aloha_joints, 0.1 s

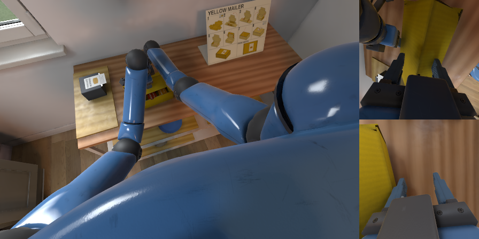R joints -5 47 40 25 -67 -93, 754 -68 68, 32 42 -85, 94 -4 33, 59. L joints -33 32 91 -8 -102 -61, 589 -82 177, 38 -8 -92, -92 -1 -38, 62. Torso joints 644. Base. Camera 84 -25 767, 37 -18 -91, -43 -90 0
[-0.583, 0.554, 1.597, -0.147, -1.773, -1.056, 0.66, -0.088, 0.823, 0.703, 0.440, -1.171, -1.622, 0.63, 0.644, 0.000, 0.000, 0.000]

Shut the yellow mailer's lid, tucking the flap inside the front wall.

[-0.586, 0.527, 1.584, -0.177, -1.683, -1.056, 0.66, -0.087, 0.831, 0.684, 0.445, -1.169, -1.624, 0.64, 0.644, 0.000, 0.000, 0.000]
